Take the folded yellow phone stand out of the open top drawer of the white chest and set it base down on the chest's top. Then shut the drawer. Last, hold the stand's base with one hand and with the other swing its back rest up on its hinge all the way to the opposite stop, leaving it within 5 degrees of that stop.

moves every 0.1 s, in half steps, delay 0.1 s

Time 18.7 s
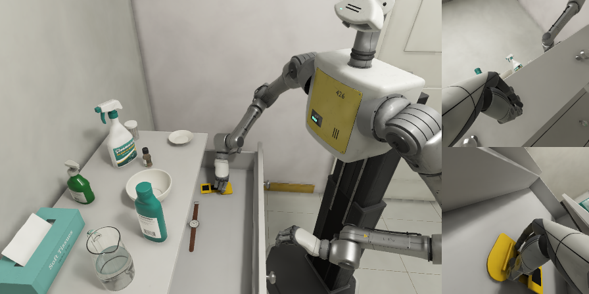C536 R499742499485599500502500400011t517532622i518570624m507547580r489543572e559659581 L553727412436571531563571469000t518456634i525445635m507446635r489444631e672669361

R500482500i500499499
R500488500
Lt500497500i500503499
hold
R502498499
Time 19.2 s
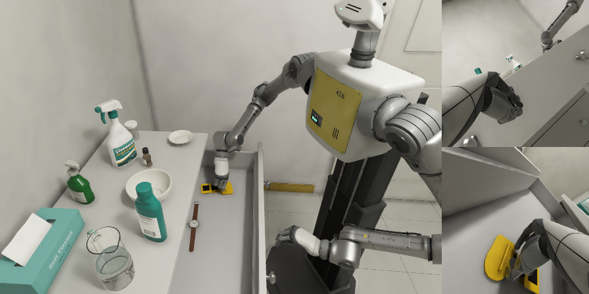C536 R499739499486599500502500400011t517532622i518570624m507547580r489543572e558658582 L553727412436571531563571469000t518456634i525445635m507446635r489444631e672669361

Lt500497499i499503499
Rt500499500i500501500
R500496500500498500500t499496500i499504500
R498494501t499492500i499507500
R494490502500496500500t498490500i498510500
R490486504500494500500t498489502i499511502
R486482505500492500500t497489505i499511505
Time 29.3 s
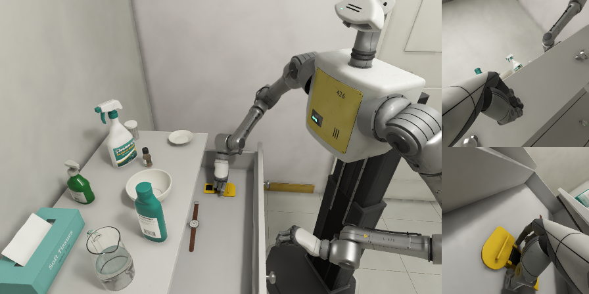C536 R498742498486599501493500400039t513513627i516588629m507547580r489543571e561661580 L554727412436571531563571469000t517458634i525448635m507446635r489444631e672669361

Rt501504497i500495497
Ri500495499
R503502500i500495499
Rt500502503
Rt500504503i501496499m500500498r500500499
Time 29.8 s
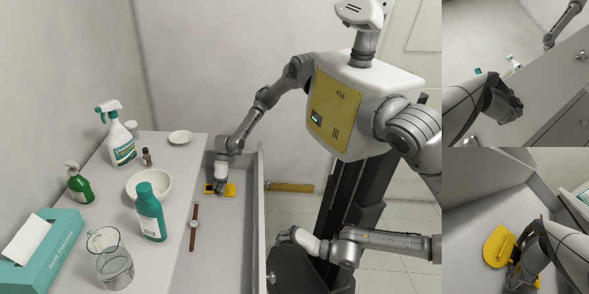C536 R498744498486599501493500400031t514518622i516581624m507547580r489543571e561661580 L553727412436571531563571469000t517458634i525448635m507446635r489444631e672669361

Rt500506500i501495499r500501498
Rt500505499i501494499m500500497
Rt500504499r500501498
Rt500505499
Rt500505499i500495499r500500499
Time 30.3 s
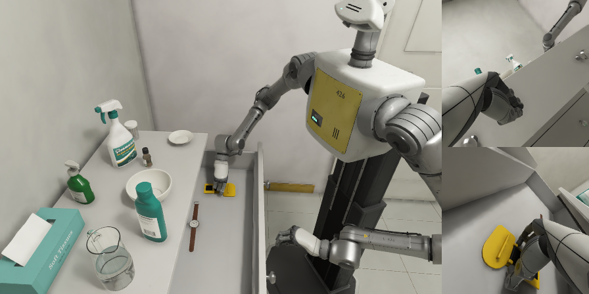C536 R498743498486599501493500400030t514518624i517580623m507547577r489544569e561661580 L553727412436571531563571469000t517458634i525448635m507446635r489444631e672669361

R501500502
R501494502
R501488502
R503482500t500507499i501494499m500500499r500500499
R504478499t500508499i501494499
R504480499t500506498i501495499m500500498r500500499
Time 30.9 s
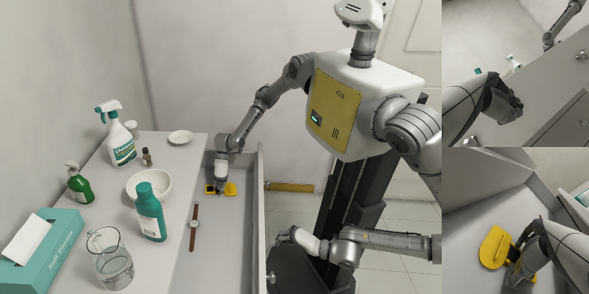C536 R498741499486599501493500400022t515523623i517575622m507547576r489544568e561660581 L553727412436571531563571469000t517458634i525448635m507446635r489444631e672669361

R504488499t500500499i500501501m500500504r500499504e507500502
Rt500502500i500499502
R502498499t501504501i500497502
Rt500504501
Rt501505500i501495500
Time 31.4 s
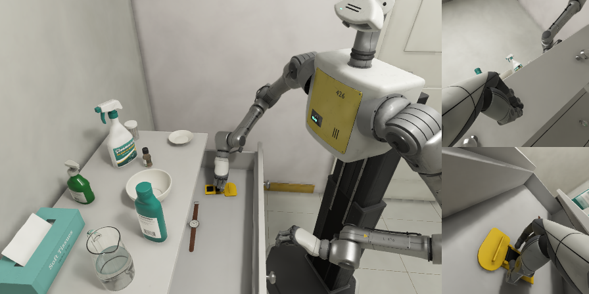C536 R498739499486599501493500400015t516528622i518572624m507547580r489543571e562660581 L553727412436571531563571469000t517458634i525448635m507446635r489444631e672669361

Rt501505500i501494500
Rt501505500
Rt501505500i500494500
Rt501505500i500494500
Rt501505500i500494500
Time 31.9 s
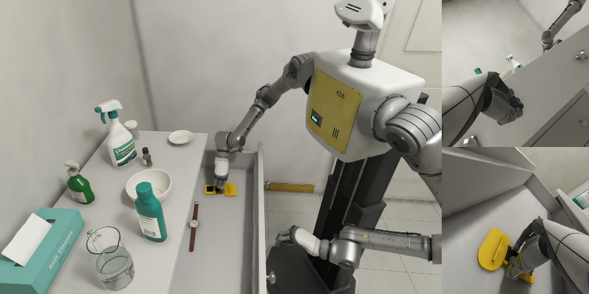C536 R498739499486599501493500400004t517535622i519564624m507547580r489543571e562660581 L553727412436571531563571469000t517458634i525448635m507446635r489444631e672669361

Rt501505500i501494500
Rt501505500i501494499
Rt499497500i499505499
R502498499500496500500t499492500i499511500
R500498497500492500500t498489500i498514500
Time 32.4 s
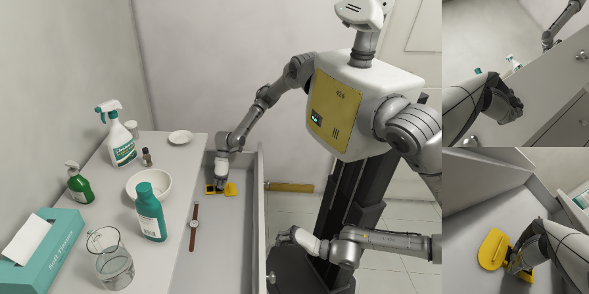C536 R498739498486599501494500400000t518539622i519560624m507547580r489543571e562660581 L553727412436571531563571469000t517458634i525448635m507446635r489444631e672669361

R497498497500486500500t498488500i498513500
R497500497500486500500t498488500i498511500
R499498498500488500500i499508500
R502502499
R500506500
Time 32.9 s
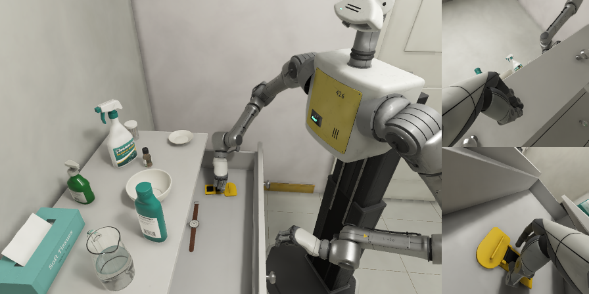C536 R498739498486599499504500400024t515523622i517578624m507547580r489543571e556657582 L553727412436571531563571469000t517458634i525448635m507446635r489444631e672669361

R502512499
R502518499
R502516499
R503510500
hold
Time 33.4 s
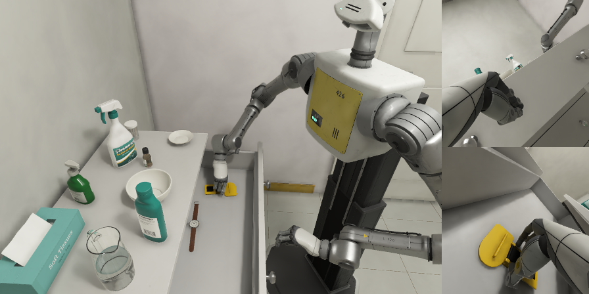C536 R497743498486599499504500400025t515522622i517579624m507547580r489543571e556659581 L553727412436571531563571469000t517458634i525448635m507446635r489444631e672669361

R503502500
hold
hold
R503504500
R503506500
R503508500
Rt500501501
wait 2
R503498500497500500500t500501502i500499499
R503492503494500500500
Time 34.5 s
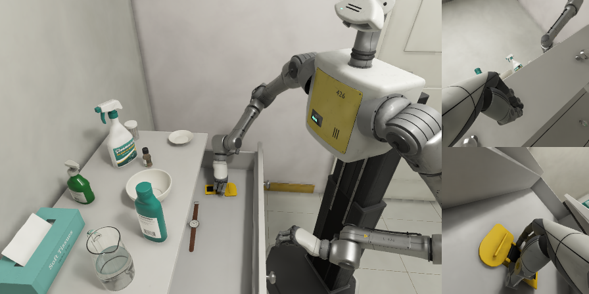C536 R497743498486599500504501400025t515522621i517580624m507547580r489543571e556659580 L554727412436571531563571469000t517458634i525448635m507446635r489444631e672669361

R501492504492500499500
R502494506493500501500
R503500503t500500499
R503506500
hold
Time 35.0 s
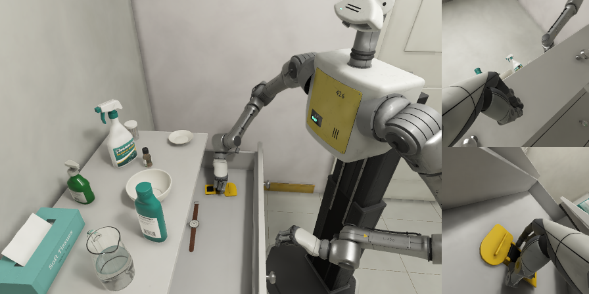C536 R497742499486599495505496400024t515523622i517579623m507547580r489543571e556657582 L553727412436571531563571469000t517458634i525448635m507446635r489444631e672669361

Rt500499500i500501501
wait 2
Rt500503501i500496500
Rt501505501i501495500
Ri501495500
Rt501504500i501495500 Li500498500
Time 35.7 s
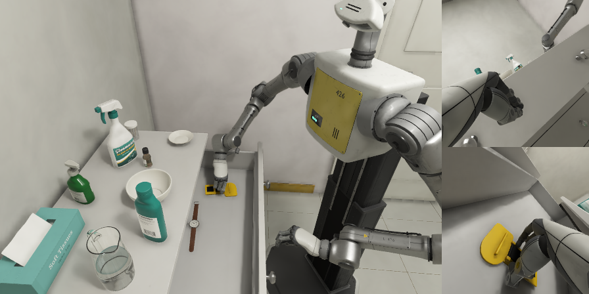C536 R497743498486599495505496400022t515524622i517576624m507547580r489543571e556657582 L553727412436571531563571469000t517458634i525448635m507446635r489444631e672669361

Rt501505500i500500499
hold
Rt501504500
Rt501504500
Rt501504500 Li501497500
Li501497500
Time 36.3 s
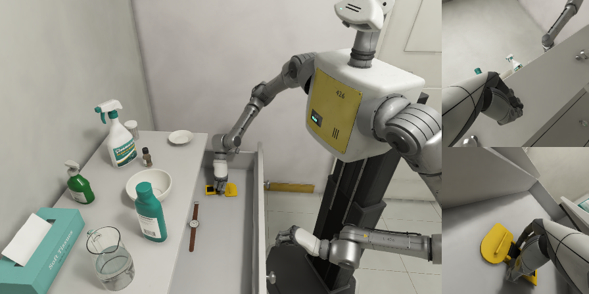C536 R497743498486599495505496400015t516530622i517576623m507547580r489543571e556657582 L553727412436571531563571469000t517458634i525448635m507446635r489444631e672669361

Rt500499500 Li501497500
Rt500508498i501490497m500500498r500500498 Li501497500
Rt501517495i503480493m500500496r500500497 Li501497500
Rt502525491i504475489r500500497 Li501497500
R501500502t502522492i504479491m500500497r500500497
Rt502521492i504480492m500500497r500500497 Li500497500
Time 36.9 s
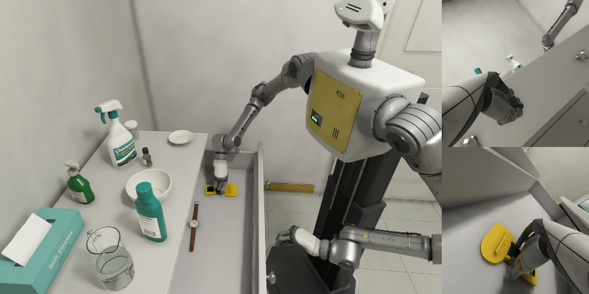C536 R497743498486599495505496400011t517533621i518573622m507547577r489543569e556657582 L553727412436571531563571469000t517458634i525448635m507446635r489444631e672669361

Rt502521492m500500497r500500497 Li500497500
Rt502521493m500500497r500500497
Rt502521493m500500497r500501497
Rt502521492m500500497r500501497
Rt501517493i502482493m500500497
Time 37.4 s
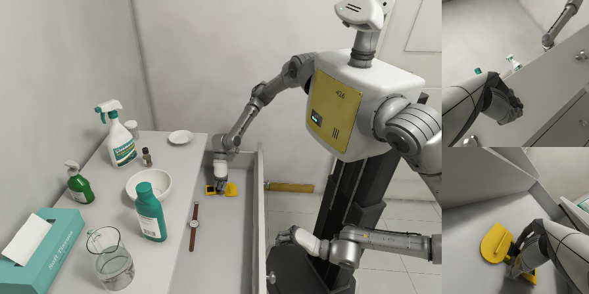C536 R497743498486599495504495400010t517534622i519574623m507547572r489544564e556657582 L553727412436571531563571469000t517458634i525448635m507446635r489444631e672669361

Rt501513495i501485495m500501498r500502499 Li501497500
Rt501510497i501489497m500501500r500501500 Li501497500
R502500499t500506498i500493498m500500502r500500502 Li501497500
R502494499t500503499i500496500m500499504r500499503 Li501497500
R502488499500500500500 Li501497500
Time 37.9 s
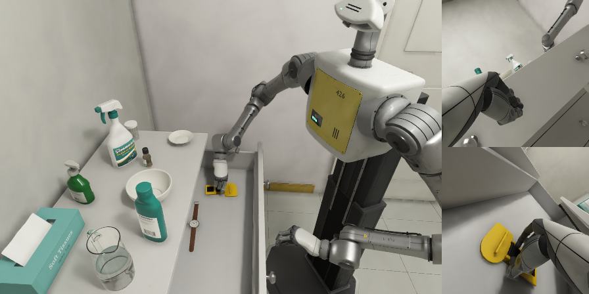C536 R498743498486599495505495400011t517534622i518574623m507548570r489545563e556657582 L553727412436571531563571469000t517458634i525448635m507446635r489444631e672669361

R501482502t500504499m500500503r500499503 Li501497500
R503480500t500504499m500500502 Li501497500
R504478499t500505499i501495498r500500501 Li501497500
R504482499t500506499i501494498m500500499 Li501497500
R503490500t500507498i501493497r500501499
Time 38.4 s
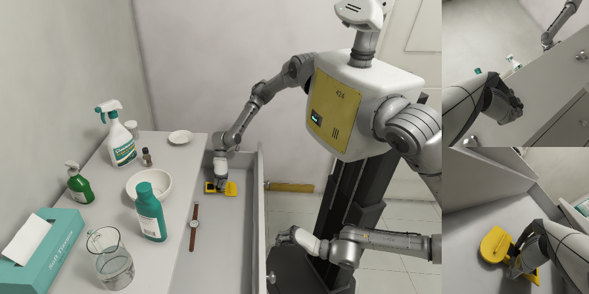C536 R498739498486599495505495400011t517534622i517574624m507547575r489544567e556655584 L553727412436571531563571469000t517458634i525448635m507446635r489444631e672669361

Rt500508498i501492497 Li500497500
Rt501509497i502491497r500500499 Li500497500
Rt501509497i502490496
Rt501510497i502489496 Li501497500
R503496500t501511497i502488496 Li501497500
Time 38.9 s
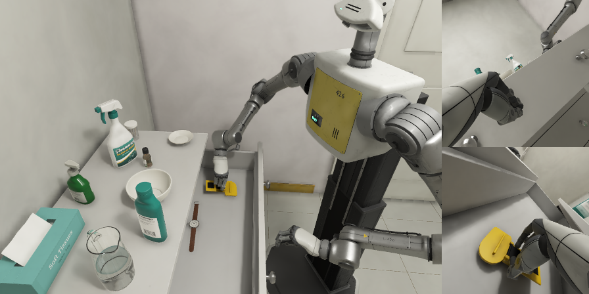C536 R498738498486599495505495400010t517534622i518574624m507547574r489545565e556655584 L553727412436571531563571469000t517458634i525448635m507446635r489444631e672669361

R503488500t501511496i502487495 Li501497500
R504476502t501512496 Li501497500
R508456503500504500500t501513496i502485494m500500499 Li501497500
R514434507500508500500t501513496i502484494r500500499 Li501497500
R516416510500510500500t501514496i503483493e526468530 Li501497500
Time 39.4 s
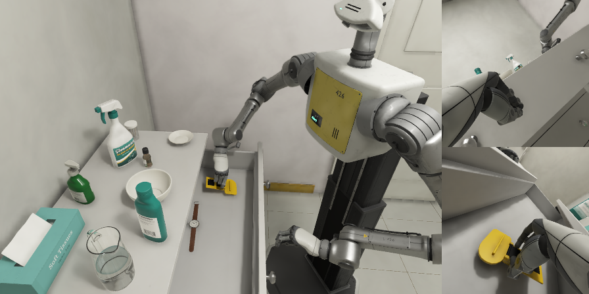C536 R498733499486599495503495400009t517535622i518574624m507547573r489544565e557652586 L553727412436571531563571469000t517458634i525448635m507446635r489444631e672669361

R520400514500514500500t501514495r500501499 Li501497500
R516394512500516500500t501515495i503482492m500500499
R507392508500516500500t501516494i503481491r500501499 Li500497500
R493392501500516500500t501516494i503480491 Li500497500
R479392497500516500500t501517494i504479490m500501499
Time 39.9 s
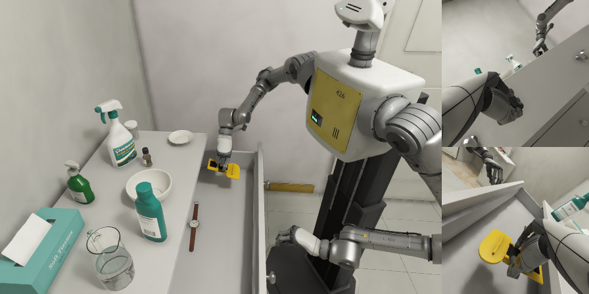C536 R502707502485599497491495401009t517535622i517574625m507547572r489545564e563641595 L553727412436571531563571469000t517458634i525448635m507446635r489444631e672669361

R469394495499514498500t501518494r500500499e471464509
R462402490499514498500t501518493i504478489e462470502
R453418485500516500500t501519493i504477489m500500499
R439444482500516500500t501520492i504476488r500500499
R424472474500516500500t501520492m500500499 Li501497500
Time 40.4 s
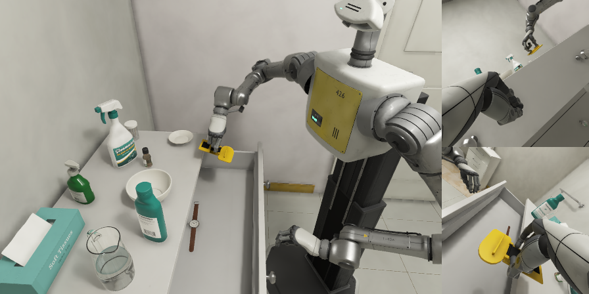C536 R493681500485599499477495403009t517536622i518574625m507548571r489546563e555632596 L553727412436571531563571469000t517458634i525448635m507446635r489444631e672668361

R409498468500516500500t501521492i504475487m500500499 Li501497500
R400514465500516500500t501522492i505474487 Li501497500
R399522463501516502500t501522491i505474486m500500499r500501499 Li501497500
R402522464500516503500t502523491i506473486 Li501497500
R403522465500514503500t502524490i506472485m500500499e444544432 Li501497500
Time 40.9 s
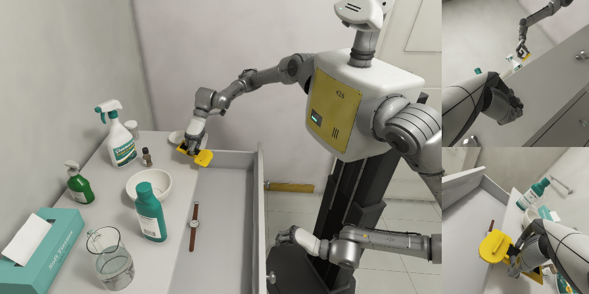C536 R468681493487599501463496407009t517536622i517574625m507548569r489546562e536641584 L553727412436571531563571469000t517458634i525448635m507446635r489444631e672668361

R414518469500512503500t502524490 Li501497500
R431516475500512503500t502524490m500501499r500500499 Li501497500
R453510483500508503500t502524490i506472484
R475506490500504503500t502524490 Li500497500
R492502497t501523490 Li500497500
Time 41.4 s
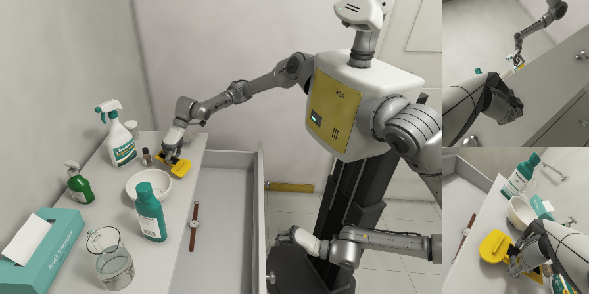C536 R447686485487599503453496412010t517536622i517574625m507549568r489547560e524649569 L553727412436571531563571469000t517458634i525448635m507446635r489444631e672668361

R500500500t501523490
Rt501523490
Rt501523491
Rt501523491
R503500500499500498500t501523491
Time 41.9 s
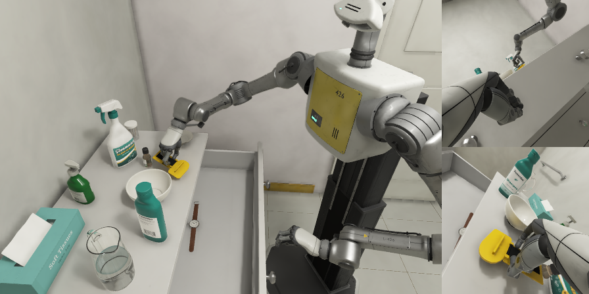C536 R446686485486599503452495412010t517536622i517574625m507549568r489546560e524649568 L553727412436571531563571469000t517458634i525448635m507446635r489444631e672668361

R501504502496500498500t501523491 L497500500i501497500
R503514503491500492500t501523491 L492500499i501497500
R501528504484498488500t501523491 L484500500i501497500
R502536506478498484500t501523491 L480502501i501497500
R502536506478500484500t501523491 L479502500i501497500
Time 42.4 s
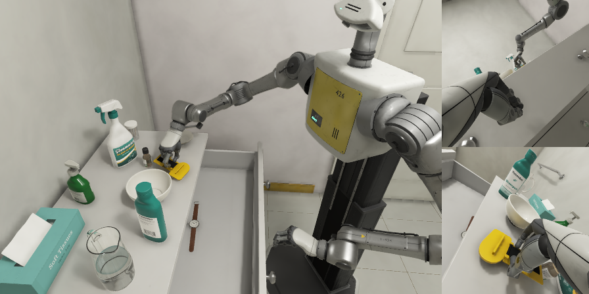C536 R446691485493600494453491412010t517536622i517574625m507549568r489546560e525650569 L551728412436571531563571469000t517458634i525448635m507446635r489444631e670670361

R502530506482500489500t501523491 L484500500i501497500
R503522503t501523491 L490500501i501497500
R504514499499500498500t501523491 Li501497500
R504510499t501524490 Li501497500
Rt501524490 Li500497500
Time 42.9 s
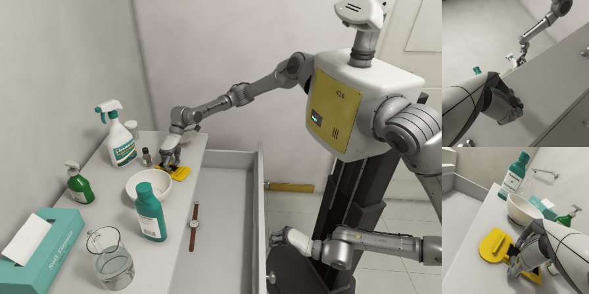C536 R446696486499599483452485414010t517535622i517574624m507549568r489546560e527652569 L547728413436570531563571469000t517458634i525448635m507446635r489444631e667672362

R503512500t501524491 Li500497500
Rt501524491
Rt501524491
Rt501524491
R503510500t500512496i503485494
R503508500502500499500t500501500i500499500
R503506500500500500500t500499500i500501500 Li501497500
R503502500 Li501497500
R502498499t500499500i500501500 L496498501i501497500
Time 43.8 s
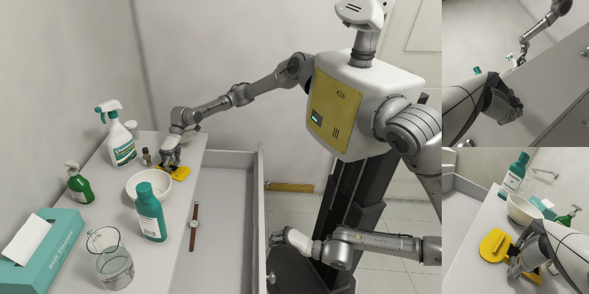C536 R446697486499599483452484414011t517535622i517575624m507549568r489546560e527652569 L547728412436571531563571469000t517458634i525448635m507446635r489444631e667672362

R502492499t500498500i500502500 L486498502i501497500
R503486500t499494500i499506500m500500501r500500501 L473498502i501497500
R503478500t498488500i499508500m500499505r500498505 L466498503i501497500
R504470499t498486500i499509503m500499506r500497507 L456498504i501497500
R504466499t497487504i499510507m500500506r500497507 L446500505i501497500
